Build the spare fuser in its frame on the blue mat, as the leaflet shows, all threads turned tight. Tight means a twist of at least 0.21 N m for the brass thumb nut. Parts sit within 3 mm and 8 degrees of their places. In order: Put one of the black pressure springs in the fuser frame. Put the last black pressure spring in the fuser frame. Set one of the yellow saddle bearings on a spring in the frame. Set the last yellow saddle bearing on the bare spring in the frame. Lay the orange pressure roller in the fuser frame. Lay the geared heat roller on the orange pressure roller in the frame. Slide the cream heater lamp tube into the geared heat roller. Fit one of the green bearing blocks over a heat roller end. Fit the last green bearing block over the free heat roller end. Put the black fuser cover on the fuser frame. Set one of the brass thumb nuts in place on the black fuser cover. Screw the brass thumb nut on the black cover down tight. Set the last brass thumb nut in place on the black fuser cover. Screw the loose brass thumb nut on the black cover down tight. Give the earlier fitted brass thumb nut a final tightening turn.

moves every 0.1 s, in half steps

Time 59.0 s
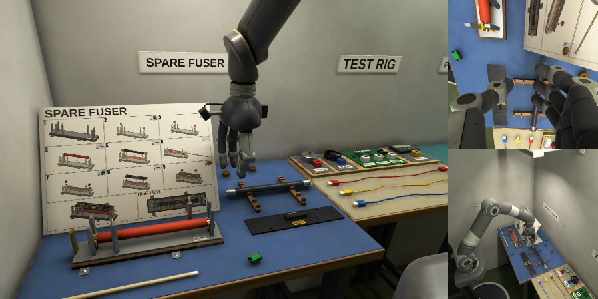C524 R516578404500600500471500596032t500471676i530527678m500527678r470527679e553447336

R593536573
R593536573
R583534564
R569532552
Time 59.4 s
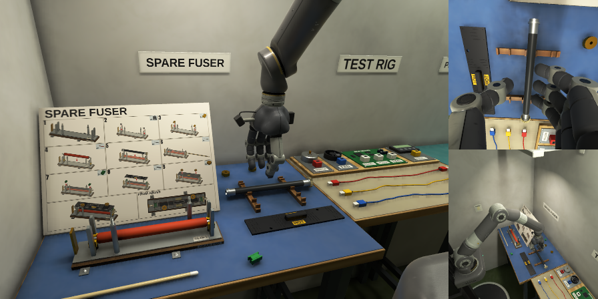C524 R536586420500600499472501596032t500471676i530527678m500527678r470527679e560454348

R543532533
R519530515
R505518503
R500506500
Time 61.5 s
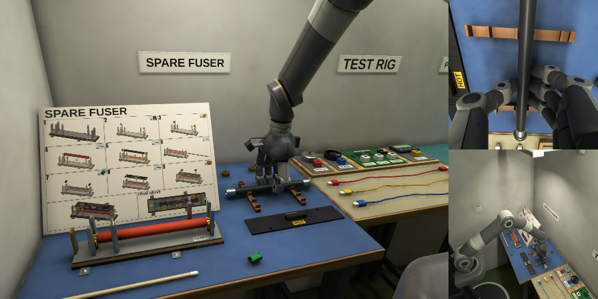C524 R542605425500600500472500596015t500480675i530518678m500518678r470518677e561466357

R500496500
hold
hold
hold
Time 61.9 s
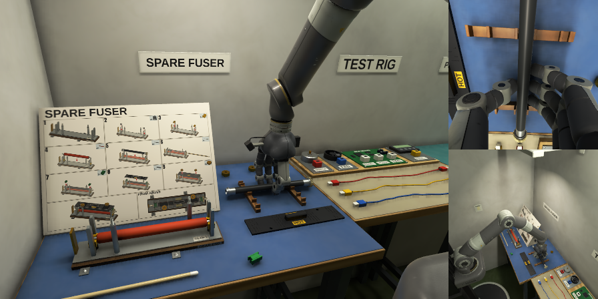C524 R542604425500600500472500596015t500480675i530518678m500518678r470518678e561466357

R500480500
R500458500
R500434498
R500418500
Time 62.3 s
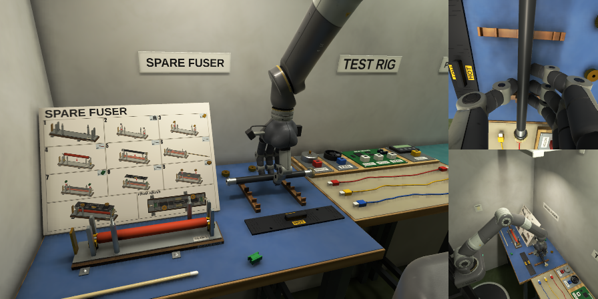C524 R542593425500600500472500596015t500480675i530518678m500518678r470518678e562461354

R500410500
R499410498
R491412494
R481420485
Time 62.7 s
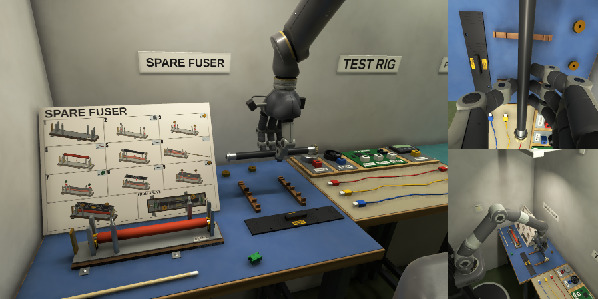C524 R540574424500600500472499596015t500480675i530518678m500518678r470518678e564451346

R459444467
R438470450
R422492439r500496498
R417506436
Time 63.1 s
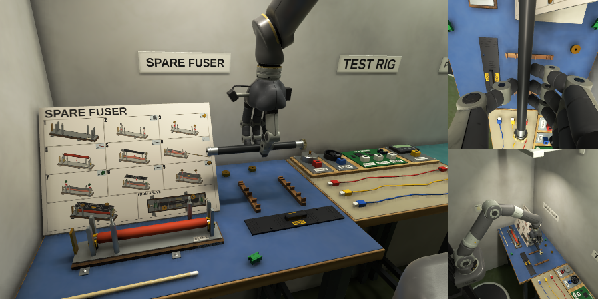C524 R526568412500600500472500596015t500480675i530518678m500518678r470518678e560445337

R418510434
R418510432
R418508432
R416508434
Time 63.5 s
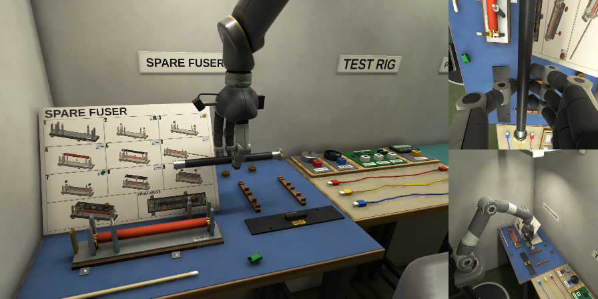C524 R510571399500600500472500596015t500480675i530518678m500518678r470518677e552443331

R416510434
R418510434
R418508434
R418508434
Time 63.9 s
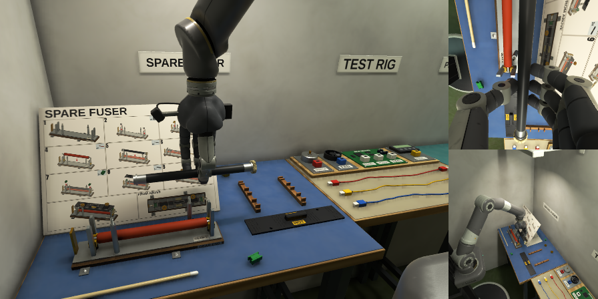C524 R491573385500600500472500596015t500480675i530518678m500518678r470518677e544444326

R418510434
R421514435
R434524444500500502500
R447536458
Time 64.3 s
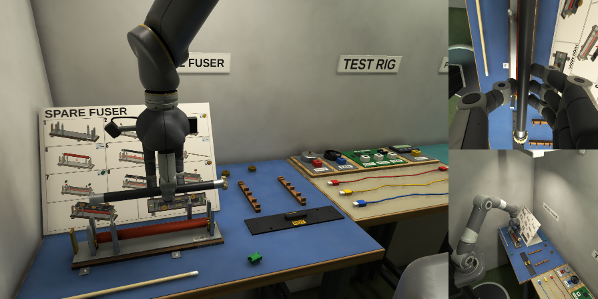C524 R473578370500600500472500596015t500480675i530518678m500518678r470518677e535447321

R469542476
R490538491
R498520500
R502504500
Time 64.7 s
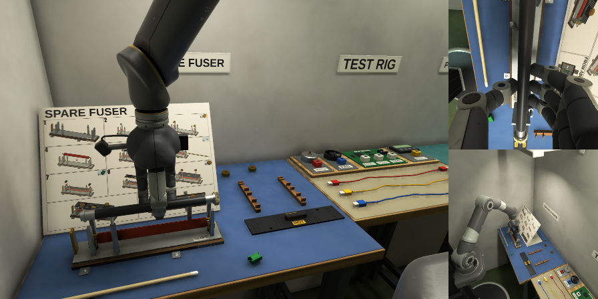C524 R470585368500600500472500596015t500480675i530518678m500518678r470518677e530451322

hold
hold
R500502500
R500506500500502502500
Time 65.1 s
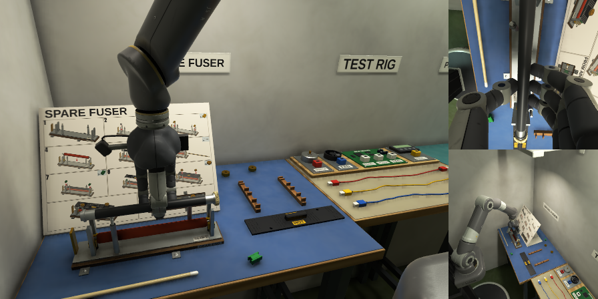C524 R470585367499600500472500596015t500480675i530518678m500518678r470518677e530451322

R500520500
R502532500
R500538500
R500534500
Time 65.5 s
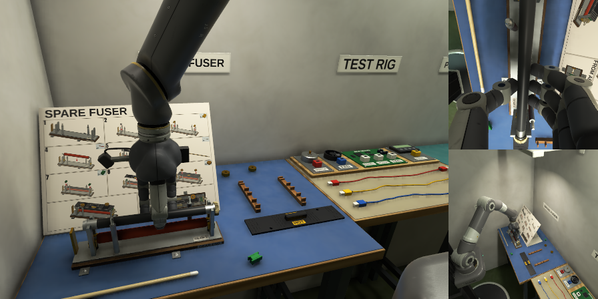C524 R470592368499600500473500596015t500480675i530518678m500518678r470518677e528454324

R502520500
R506508501
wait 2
Rt500506498i500497499m500496499
R504496501t500502500i500499500m500499500r500499500
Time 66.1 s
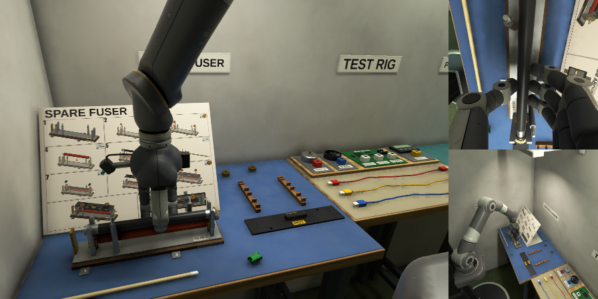C524 R470594368499600500472500596015t500480675i530518678m500518678r470518677e528456325

Rt500499500i500501500m500501500r500501500
R502494500t500498500i500502500m500502500r500502500
R502482500500498500500t500497500i500503500m500503500r500504500
R500468498500494500500t500496500i500504500m500504500r500504500
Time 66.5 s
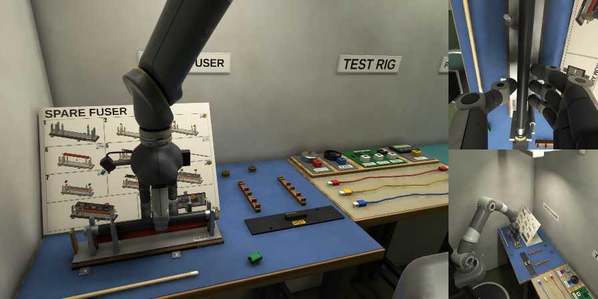C524 R470592368499600500472500596019t500477676i530520678m500520678r470520678e528454325

R500456492500482500500t500495500i500505500m500505500r500504500
R497448489500466500500m500504500r500503500
R494456482500446500500
R492468475500430500500
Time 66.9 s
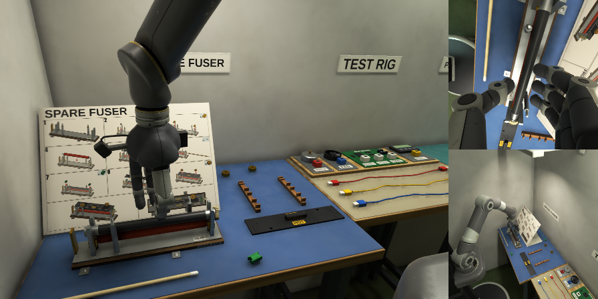C524 R470582365498600500448499585029t500473676i530525678m500525678r470525678e533449323

R492478475500430498500i500501500
R493484480500440498500r500501500
R494488484498456500500
R498492491498472500500
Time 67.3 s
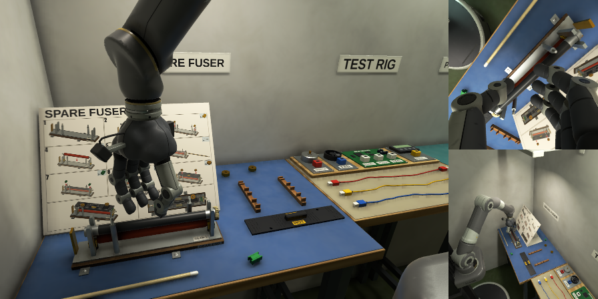C524 R468578360499600499415500553029t500473676i530525678m500525678r470525678e536447323

R499496498500486500500
hold
R500500498
hold
Rt500499500i500501500m500501500r500501501
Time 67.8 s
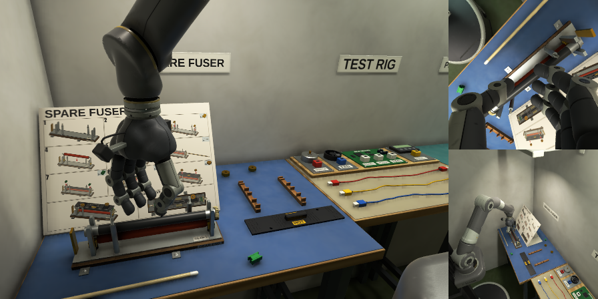C524 R468578360499600499412500548029t500473676i530526678m500525678r470526678e537447323

Rt500490504i500514503m500510503r500515504
Rt500469507i500540506m500530506r500545504
Rt500449503i500571495m500548503r500578490
Rt500446496i500573483m500548497r500579477
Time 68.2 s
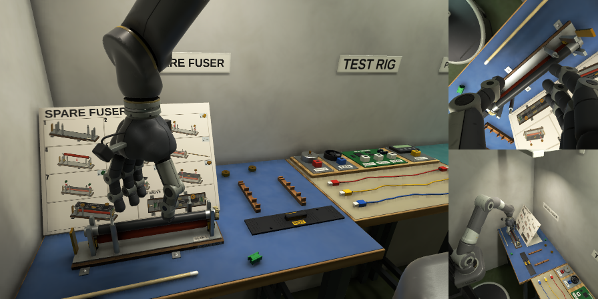C524 R468578360499600499412500548084t500447683i530566684m500554684r470570683e537447323

Rt500463494i500549481m500537493
Ri500523487m500520495r500523485
Rt500489497i500515488r500509492
Ri500512490
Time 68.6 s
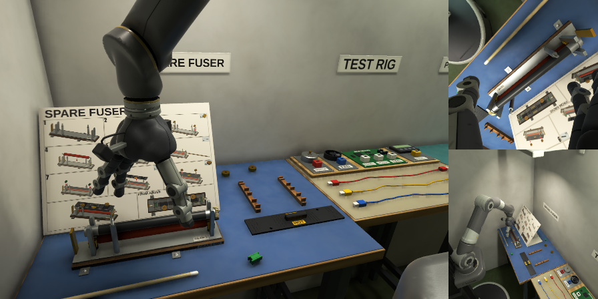C524 R468578360499600499412500548152t500410677i530616664m500590678r470622659e537447323

R500500500500498500500t500501499m500496500
R499498496500488500500t500512499m500488500
R498498491500474500500m500488500
R496496484500456500500t500509499m500489500
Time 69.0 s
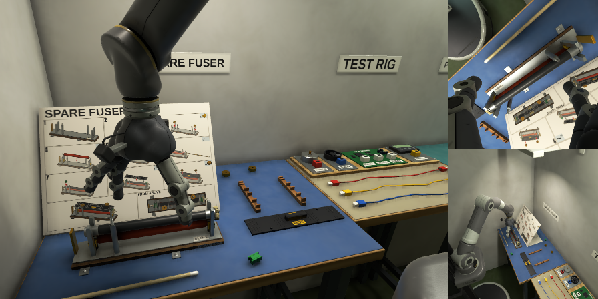C524 R468578359499600499408500539138t500417677i530624657m500579679r470624657e537447324

R493496480500440500500t500508499m500489499
R492496475500426500500t500508500m500489500
R491496471500416500500t500507500m500489500
R491496471502414500500t500507500m500488500
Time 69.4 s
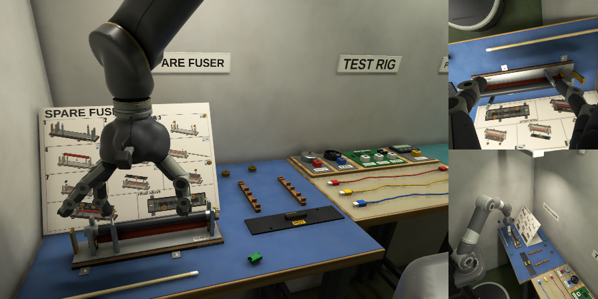C524 R466577353500600499401500484117t500426676i530624657m500566678r470625657e539447326

R491500471502414500500t500507500m500488500
R491512471500414500500t500508500m500488500
R491526471500414500500t500509500m500488500
R491542471500414500500t500509500m500488495
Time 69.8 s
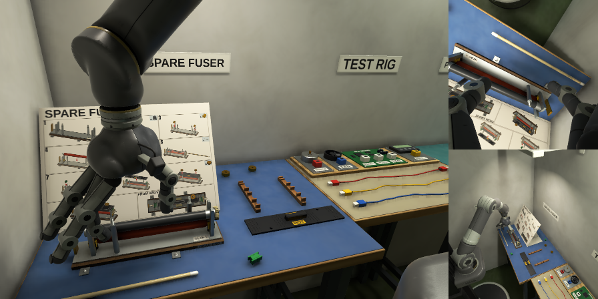C524 R464578348500600500427500432097t500433676i530624657m500553678r470625657e539449329

R489552470500414500500t500509499m500488489
R491556471500416500500t500510499m500487483
R491556471500418500500t500510500m500489487
R492548473500426502500t500510499m500490493
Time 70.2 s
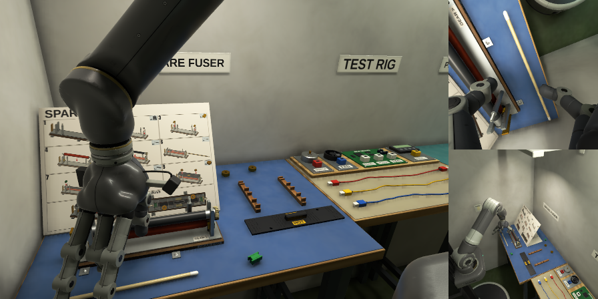C524 R461592340501600500493500400066t500445676i530624657m500534662r470625657e535457334

R493540480500440502500t500512492m500490498
R495528486501458502500t500512488m500489500
R498518491500474500500t500512484m500495500
R500506494500488500500t500512488m500496500
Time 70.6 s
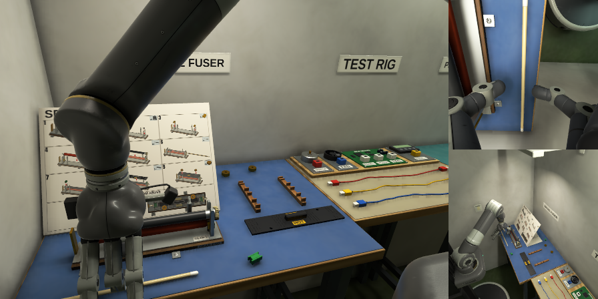C524 R460598337500600500528500404039t500461665i530624657m500523660r470625657e532461337

R500502498t500509493
Rt500507498
Rt500505501m500499500
Rt500505501
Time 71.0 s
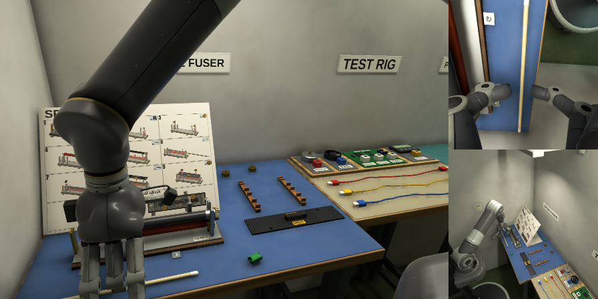C524 R460599337500600500529500404028t500470657i530624657m500521660r470625657e532461337

Rt500503500m500498499
Rt500505498i500498502m500493497r500497503
Rt500501500i500501500m500499500r500500501
Rt500504499i500498502m500495498r500497503
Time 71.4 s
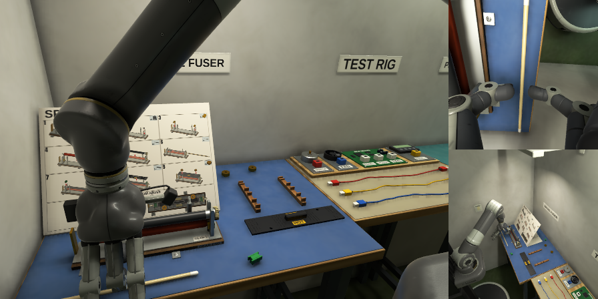C524 R460599337500600500529500404019t500475657i530624657m500517659r470624658e532461337

Rt500502501i500501500m500503502r500501499
Rt500503500m500503501
hold
Rt500501500
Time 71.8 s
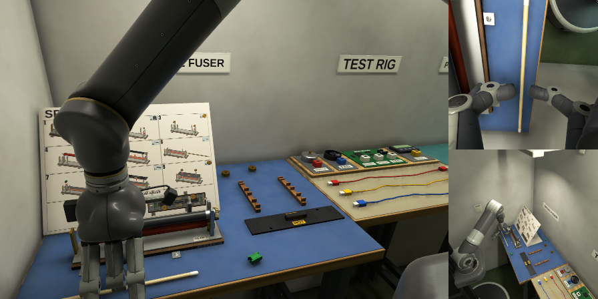C524 R460599337500600500529500404019t500477658i530624657m500520660r470624657e532461337

hold
hold
R500516500
R500532500
R500542500
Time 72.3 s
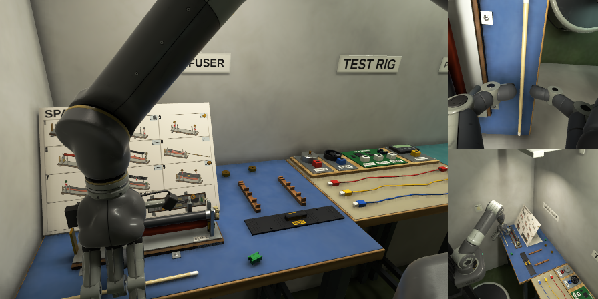C524 R460602337500600500529500404020t500477658i530624657m500520660r470624657e531464337

R500542500
R500536500
R500528500t500504500m500496500
R500518500t500505500m500495500
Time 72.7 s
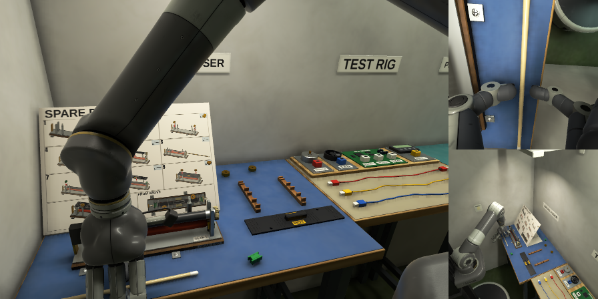C524 R460610337500600500529500404018t500478658i530624657m500520660r470624657e527469338

Rt500505500m500495500
R502502500t500504500m500495500
Rt500503500m500495500
Rt500503500m500495500
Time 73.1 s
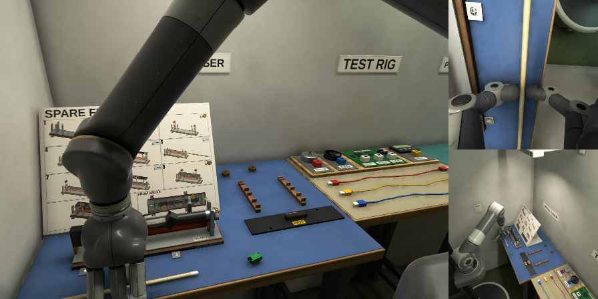C524 R460611337500600500529500404008t500483658i530624657m500514660r470624657e527469338

Rt500503500m500495500
Rt500504500m500495500
Rt500504500m500495500
Rt500500499m500499499
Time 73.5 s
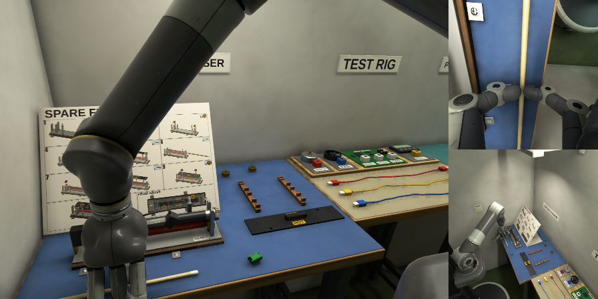C524 R460611337500600500529500404002t500485658i530624657m500510660r470624657e527469338

Rt500501498i500496504m500496497r500496504
Ri500493506r500493506
Rt500503499i500493506m500496498r500493506
R506486501i500493506r500492506
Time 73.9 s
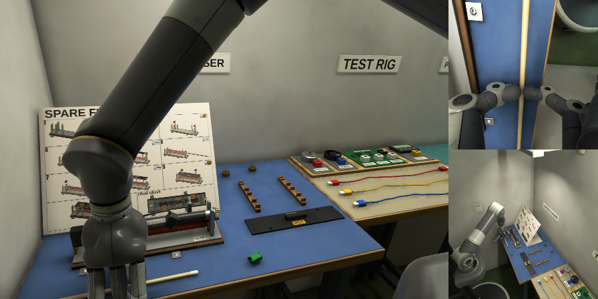C524 R460611337500600500529500404001t500485657i530619662m500509659r470619662e527469338

R513466505i500492506r500492506
R534454521m500496498r500492506
R559450537t500503499m500495498r500492505
R575450548i500494504r500493505
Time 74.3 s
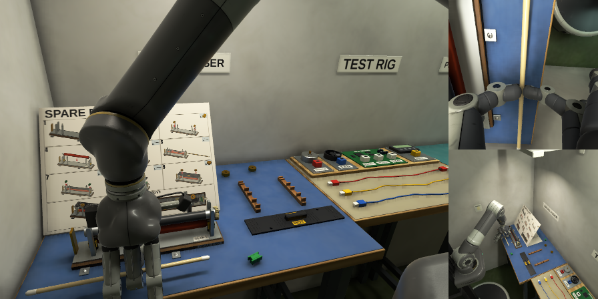C524 R468602341500600500529501404000t500485657i530611668m500509659r470610669e536461339

R581452549i500493504r500494504
R582452549i500494504m500494497r500494503
R582452549i500495503r500498501
R584454552i500495503r500498501
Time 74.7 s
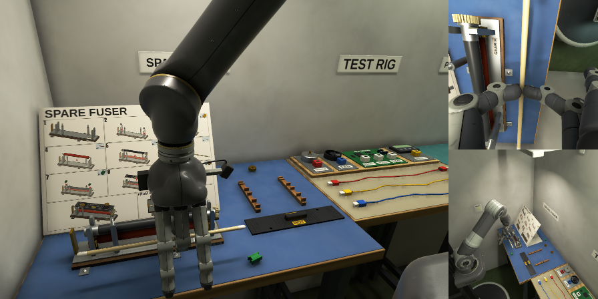C524 R486591352499600500529501404000t500485658i530605672m500509660r470602673e553450340

R584456552i500497501r500496502
R586462552t500504498i500498501r500497502
R588468553i500498501r500497501
R589478555i500497501
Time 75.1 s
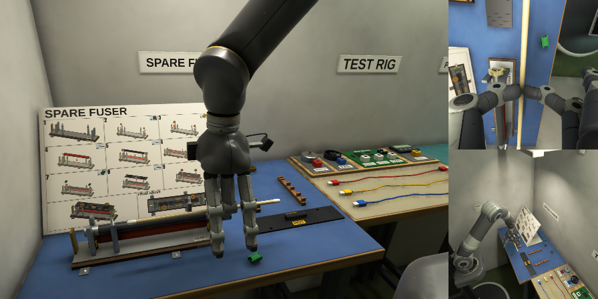C524 R505583364499600500529500404000t500485658i530601674m500509660r470600675e570443338

R589488555
R591494556500502500500i500498501r500497501
R593498556i500496501r500496501
R593500556
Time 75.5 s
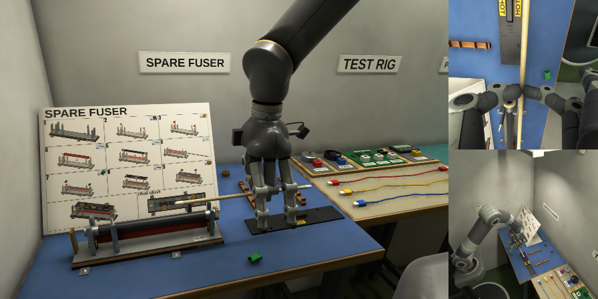C524 R525581376499600500528500404000t500485658i530597675m500509660r470596676e583440338

R591502556
R584512552
R571524545
R548542531
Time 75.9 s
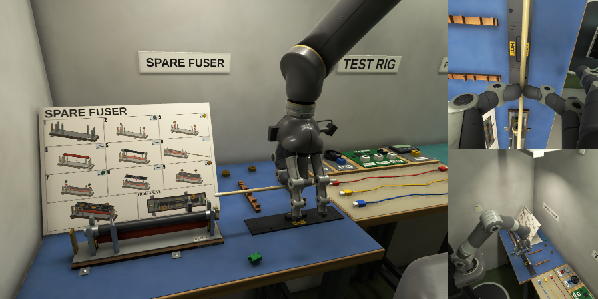C524 R544584388499600500528500404000t500485658i530594676m500509660r470594676e593443340

R527556517
R509554506
R502544500
R499524498
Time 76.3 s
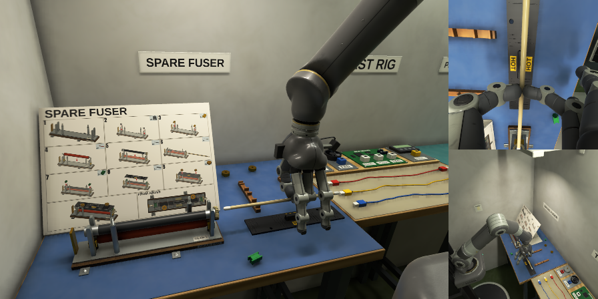C524 R548595390499600500528500404000t500485658i530594676m500509660r470594676e593449347

hold
hold
hold
R498500500
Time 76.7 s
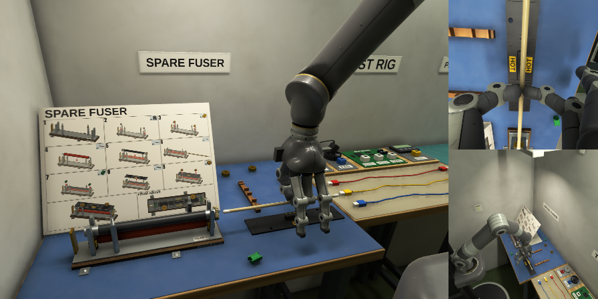C524 R547596390499600500528500404000t500485658i530594676m500509660r470594676e592449348

R494500499
R486500497
R477500492
R466500489
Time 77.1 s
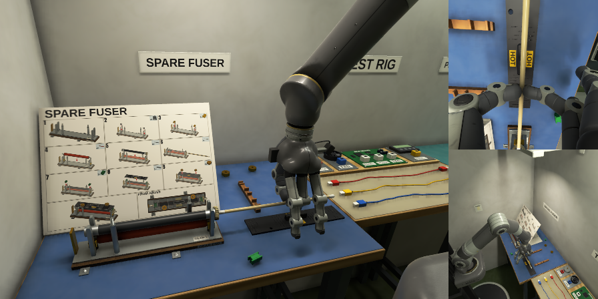C524 R543596389500600500528500404000t500485658i530594676m500509660r470594676e591449348

R458500487
R446500484
R437500480
R433500479
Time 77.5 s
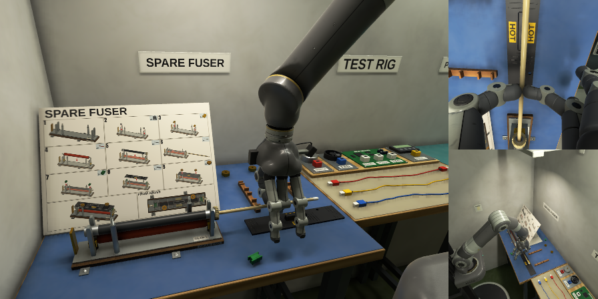C524 R531596385500600500528500404000t500485658i530594676m500509660r470594676e583450349

R433500481
R433500481
R435500480
R435500480
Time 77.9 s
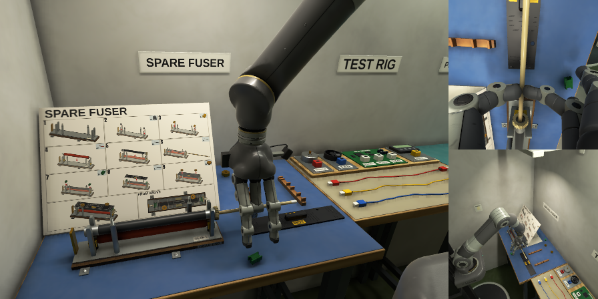C524 R516596381500600500528500404000t500485658i530594676m500509660r470594676e574452349

R436500482
R446500484
R460498488
R481498495
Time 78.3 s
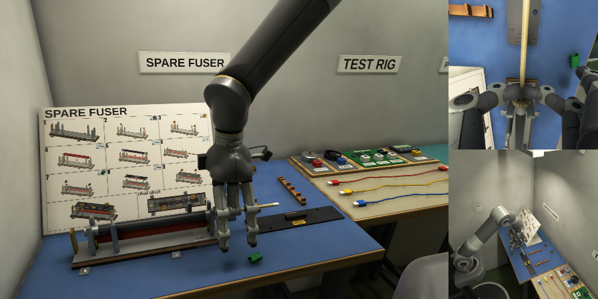C524 R505596377500600500528500404000t500485658i530594676m500509660r470594676e566454349

R494500499
hold
hold
hold
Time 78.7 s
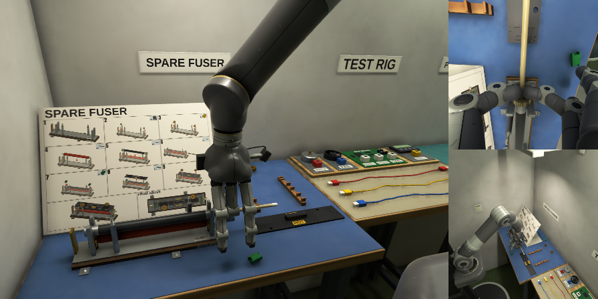C524 R505596377500600500528500404000t500485658i530594676m500509660r470594676e566454349

Rt500503498m500495497
R502502500t500501499m500498499
Rt500499500m500501500
R504504501t500498500m500502500
R517504504t500496500m500504500
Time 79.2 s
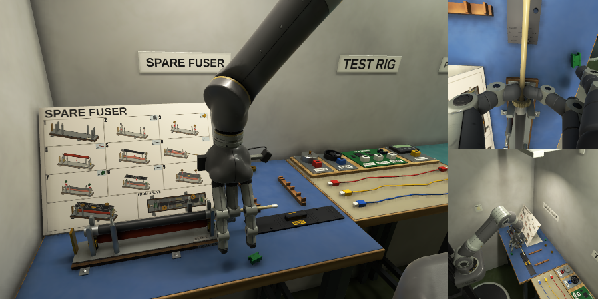C524 R506597377499600500528500404003t500484658i530594676m500510660r470594676e566454350

R534502511t500495500m500505500
R559502519t500491500i500513494m500510500r500512494
R581504524t500495500i500517491r500517491
R594504530i500520488r500521488
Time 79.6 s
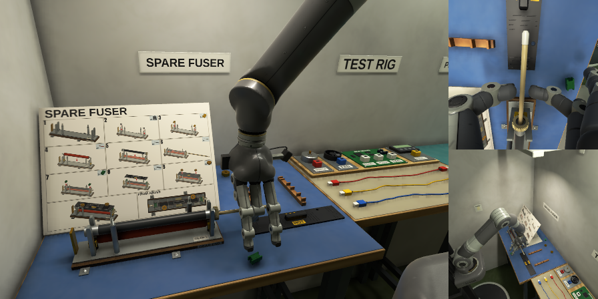C524 R520598382499600500528500404019t500477658i530607670m500519660r470607670e574453350

R596504530i500518488r500515491
R592504529i500514490r500512491
R584504527t500506500i500509493m500496500r500508493
R563504520m500495500
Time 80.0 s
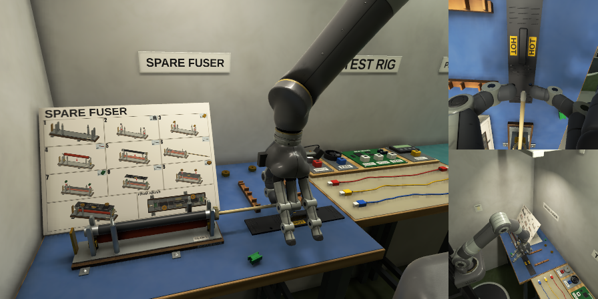C524 R540598388499600500528500404016t500479658i530624658m500519660r470619662e587451350

R540502512m500495500r500505495
R517502506500500498500t500503500m500495500
R498500500t500503500m500495500
R481500493t500503500m500495500
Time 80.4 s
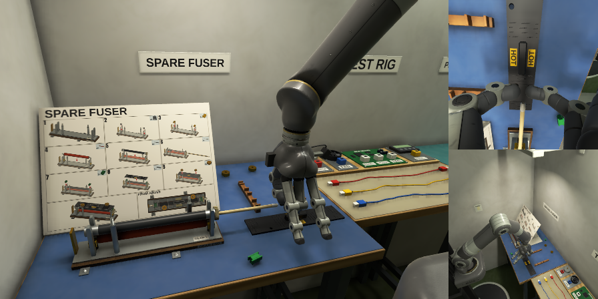C524 R543599389500600500528500404007t500483658i530625657m500514660r470619662e589451350

R469500490t500504500m500495500
R454500486t500504500m500495500
R438500483t500504500m500496500
R429500480t500504500
